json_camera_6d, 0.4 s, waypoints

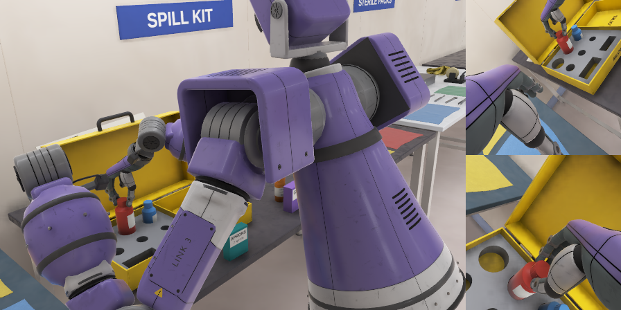R -296 124 1185, 3 94 34, -91 -12 40, 23, tips 16 28 124, 24 66 125, 6 66 125, -10 43 56. L -304 171 829, 4 94 35, 38 31 -87, 96, tips 15 12 123, 21 -106 124, 4 -106 125, -13 -107 122. Base. Camera 649, -4 -94 -35
{"right": {"position": [-0.296, 0.124, 1.185], "rotation": [-0.420, 0.323, -0.848, -0.907, -0.119, 0.404], "gripper": 0.023, "thumb": [0.016, 0.028, 0.124], "index": [0.024, 0.066, 0.125], "middle": [0.006, 0.066, 0.125], "ring": [-0.010, 0.043, 0.056]}, "left": {"position": [-0.304, 0.171, 0.829], "rotation": [0.926, -0.166, 0.339, 0.375, 0.308, -0.874], "gripper": 0.096, "thumb": [0.015, 0.012, 0.123], "index": [0.021, -0.106, 0.124], "middle": [0.004, -0.106, 0.125], "ring": [-0.013, -0.107, 0.122]}, "base": [0.000, 0.000, 0.000]}

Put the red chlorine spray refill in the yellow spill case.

{"right": {"position": [-0.295, 0.132, 1.188], "rotation": [-0.420, 0.323, -0.848, -0.907, -0.120, 0.404], "gripper": 0.008, "thumb": [0.017, 0.042, 0.120], "index": [0.023, 0.058, 0.123], "middle": [0.006, 0.059, 0.122], "ring": [-0.010, 0.044, 0.056]}, "left": {"position": [-0.303, 0.171, 0.829], "rotation": [0.926, -0.166, 0.339, 0.375, 0.308, -0.874], "gripper": 0.096, "thumb": [0.015, 0.012, 0.123], "index": [0.021, -0.106, 0.124], "middle": [0.004, -0.106, 0.125], "ring": [-0.013, -0.107, 0.122]}, "base": [0.000, 0.000, 0.000]}
